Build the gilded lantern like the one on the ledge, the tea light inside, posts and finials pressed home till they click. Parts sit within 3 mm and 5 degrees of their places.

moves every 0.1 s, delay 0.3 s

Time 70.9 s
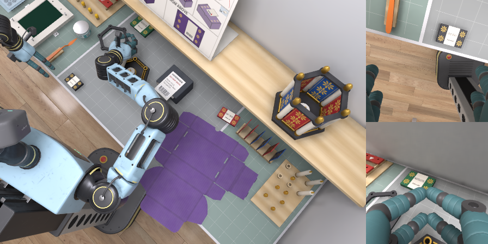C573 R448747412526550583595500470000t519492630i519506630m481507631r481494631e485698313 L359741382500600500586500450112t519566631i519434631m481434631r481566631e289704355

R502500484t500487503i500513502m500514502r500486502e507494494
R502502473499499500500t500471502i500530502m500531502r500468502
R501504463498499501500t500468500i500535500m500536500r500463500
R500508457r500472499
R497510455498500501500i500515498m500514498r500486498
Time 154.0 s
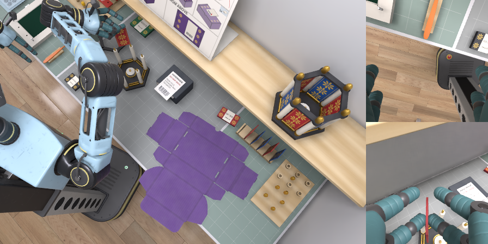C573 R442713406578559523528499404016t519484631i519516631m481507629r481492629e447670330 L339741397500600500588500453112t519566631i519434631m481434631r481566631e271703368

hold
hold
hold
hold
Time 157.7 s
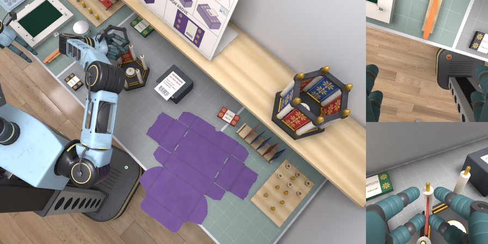C573 R440753407577557529535501406016t519484631i519516631m481509628r481491629e444688340 L339741397500600500588500453112t519566631i519434631m481434631r481566631e271703368

Rr500501501
Rm500499501r500501501
hold
Rr500499501
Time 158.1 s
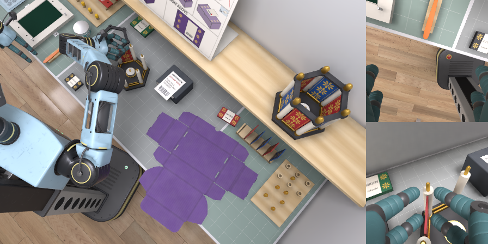C573 R440753407577557529535501406016t519484631i519516631m481512629r481487630e444688340 L339741397500600500588500453112t519566631i519434631m481434631r481566631e271703368

Rm500501501
Rm500501501
hold
hold
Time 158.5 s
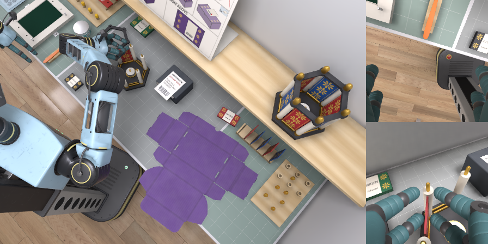C573 R440753407577557529535501406016t519484631i519516631m481511630r481488630e444688340 L339741397500600500588500453112t519566631i519434631m481434631r481566631e271703368

hold
R501497499m500504500r500496500
R500493499
R498485498
R497476497
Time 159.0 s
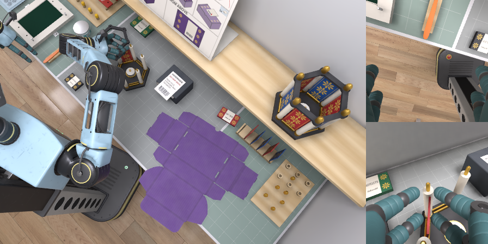C573 R440753407577557529535501406016t519484631i519516631m481512631r481488631e444688340 L339741397500600500588500453112t519566631i519434631m481434631r481566631e271703368

R500469493
R507465487500499500500
R523469477500496500500
R539476468500495500500
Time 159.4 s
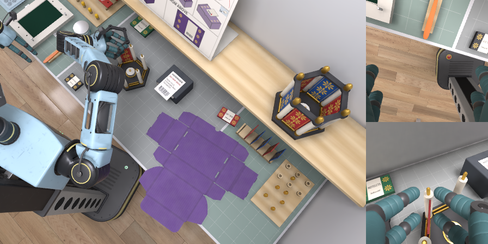C573 R439747406577557529535501406016t519484631i519516631m481516631r481484631e444684338 L339741397500600500588500453112t519566631i519434631m481434631r481566631e271703368

R552485461500494500500
R558492458499494500500
R560497457499494500500
R560500457499494500500e550487450
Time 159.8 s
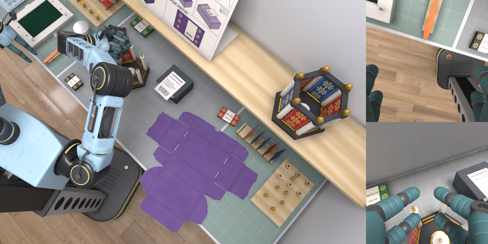C573 R447739400575557532539501408016t519484631i519516631m481516631r481484631e452677333 L339741397500600500588500453112t519566631i519434631m481434631r481566631e271703368

R560503457499495500500e548493446
R560504458499495501500e553508441
R560505458499495501500e558526435
R560505458499495501500e558542428
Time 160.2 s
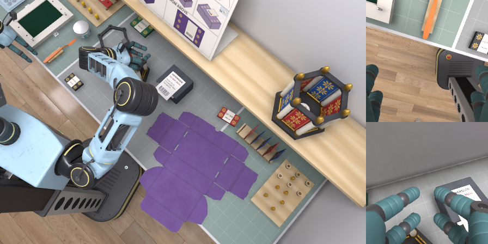C573 R466737387573557538546501411016t519484631i519516631m481516631r481484631e470671318 L339741397500600500588500453112t519566631i519434631m481434631r481566631e271704368

R560505458500495500500e551552421
R559505458500495499500e539557417
R559505458500495499500e525559414
R560504458500495499500e510556415
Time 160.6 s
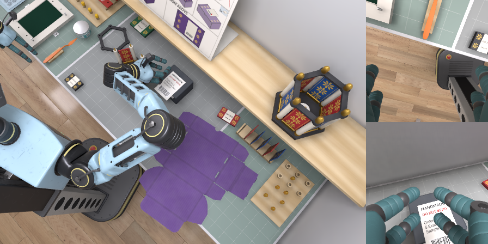C573 R486739373569559542551501414016t519484631i519516631m481516631r481484631e489676297 L339740397500600500588500453112t519566631i519434631m481434631r481566631e271703368

R561504458500495499500e498554417 Le500500500
R561504458500495499500
R561504458500495499500
R560505458500495499500
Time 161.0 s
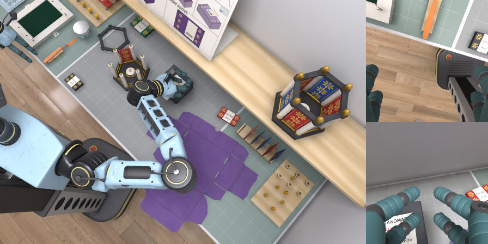C573 R505740361566559547557501418016t519484631i519516631m481516631r481484631e499695269 L339740397500600500588500453112t519566631i519434631m481434631r481566631e271703368

R560505458500495500500
R559504458500495500500
R560504458500495499500
R559504458500494499500e480516476
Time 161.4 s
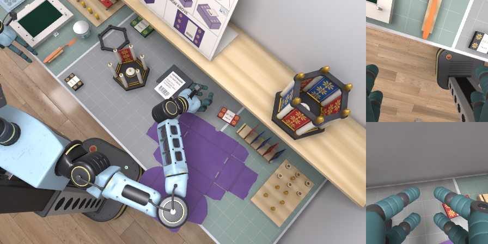C573 R528742346563559551563501422016t519484631i519516631m481516631r481484631e492713241 L339740397500600500588500453112t519566631i519434631m481434631r481566631e271703368

R560505458500494499500e485511483
R559504459500495499500e491508491
R557504460500495499500e495504495
R553504463500495499500
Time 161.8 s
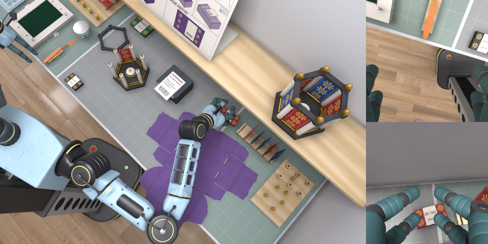C573 R545744334560559554567500426016t519484631i519516631m481516631r481484631e486717234 L339740397500600500588500453112t519566631i519434631m481434631r481566631e271703368

R544503469
R533502477
R519501486
R508500493
